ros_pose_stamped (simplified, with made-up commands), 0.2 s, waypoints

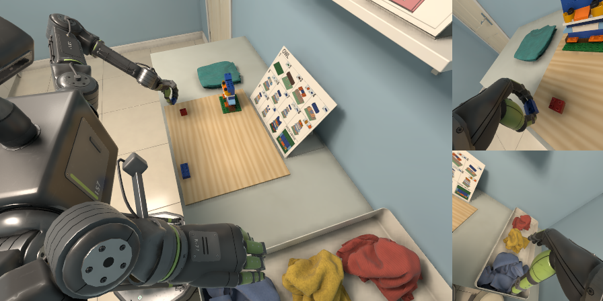R 368 -261 415, 0 0 -100, 100 0 0, 96, tips 15 -12 123, 21 106 124, 4 106 125, -13 107 122, -28 104 102. L 236 551 81, 0 -1 -100, -46 -89 1, 26, tips 15 -26 124, 24 -67 125, 7 -67 125, -10 -41 59, -21 -40 53. Base. Camera 377 -349 820, 7 59 -80, 99 -16 -3
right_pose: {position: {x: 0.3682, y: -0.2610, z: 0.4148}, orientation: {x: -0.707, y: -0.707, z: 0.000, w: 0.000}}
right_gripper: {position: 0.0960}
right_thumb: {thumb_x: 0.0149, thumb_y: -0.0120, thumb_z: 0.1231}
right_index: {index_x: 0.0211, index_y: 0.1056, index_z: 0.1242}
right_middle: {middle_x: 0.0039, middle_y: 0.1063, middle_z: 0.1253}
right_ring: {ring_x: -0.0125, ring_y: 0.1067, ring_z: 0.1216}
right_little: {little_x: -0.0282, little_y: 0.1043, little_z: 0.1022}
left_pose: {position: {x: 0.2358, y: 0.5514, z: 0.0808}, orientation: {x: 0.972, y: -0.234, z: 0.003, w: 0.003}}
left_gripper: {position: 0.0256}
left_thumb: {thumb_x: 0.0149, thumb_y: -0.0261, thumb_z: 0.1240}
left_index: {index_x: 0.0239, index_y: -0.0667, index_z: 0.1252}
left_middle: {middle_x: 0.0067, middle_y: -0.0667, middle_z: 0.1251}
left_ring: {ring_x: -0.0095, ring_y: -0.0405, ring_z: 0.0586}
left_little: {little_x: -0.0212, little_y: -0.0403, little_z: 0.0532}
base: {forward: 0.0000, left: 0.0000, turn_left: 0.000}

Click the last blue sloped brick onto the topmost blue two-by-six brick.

right_pose: {position: {x: 0.3692, y: -0.2608, z: 0.4142}, orientation: {x: -0.707, y: -0.707, z: -0.001, w: 0.001}}
left_pose: {position: {x: 0.2678, y: 0.5460, z: 0.1120}, orientation: {x: 0.951, y: -0.308, z: 0.003, w: 0.004}}
left_gripper: {position: 0.0110}
left_thumb: {thumb_x: 0.0180, thumb_y: -0.0567, thumb_z: 0.1123}
left_index: {index_x: 0.0217, index_y: -0.0503, index_z: 0.1202}
left_middle: {middle_x: 0.0051, middle_y: -0.0511, middle_z: 0.1189}
left_ring: {ring_x: -0.0096, ring_y: -0.0410, ring_z: 0.0574}
left_little: {little_x: -0.0212, little_y: -0.0411, little_z: 0.0520}
base: {forward: 0.0002, left: -0.0006, turn_left: -0.001}
